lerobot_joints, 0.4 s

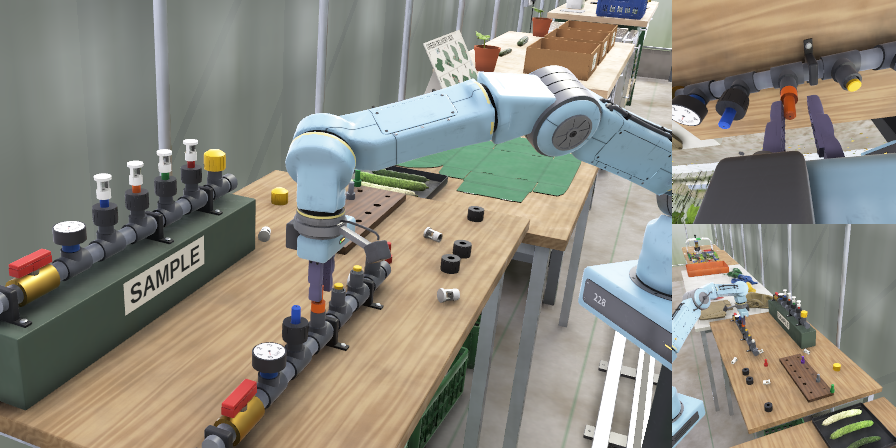R joints -11 62 -24 46 -4 90 11, 752 29 105, 0 0 -100, -70 -71 0, 24. Torso joints 512. Base. Camera 1078 882 571, -35 -86 -37, -93 36 5
{"j1.pos": -10.9, "j2.pos": 61.6, "j3.pos": -24.4, "j4.pos": 46.5, "j5.pos": -4.3, "j6.pos": 89.7, "j7.pos": 10.9, "grip.pos": 33, "t1.pos": 511.6, "forward.pos": 0.0, "left.pos": 0.0, "turn_left.pos": 0.0}

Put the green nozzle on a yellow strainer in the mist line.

{"j1.pos": -10.4, "j2.pos": 60.4, "j3.pos": -24.8, "j4.pos": 43.7, "j5.pos": -6.6, "j6.pos": 94.6, "j7.pos": 9.3, "grip.pos": 33, "t1.pos": 511.7, "forward.pos": -0.1, "left.pos": 0.0, "turn_left.pos": 0.0}
